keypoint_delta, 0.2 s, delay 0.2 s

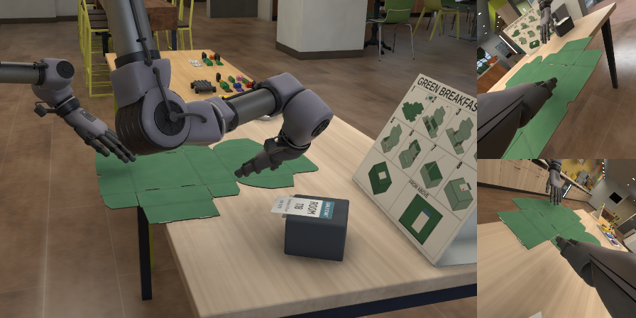R 71 495 1090, 2 100 -4, -52 5 85, 29, tips 55 104 74, 30 143 97, 5 153 102, -20 144 97, -44 120 88. L -369 523 1346, -3 100 -1, -99 -3 14, 29, tips 55 -104 74, 30 -143 97, 5 -153 102, -20 -144 98, -44 -122 85. Base. Camera 1345, 0 35 94, 100 -1 0

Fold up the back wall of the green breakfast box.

R500536506503499494499500503i500500500m500500500r500500500l499502497 L501532500504499502495499503i500501500m500500500r500501501l500500500 B500500500
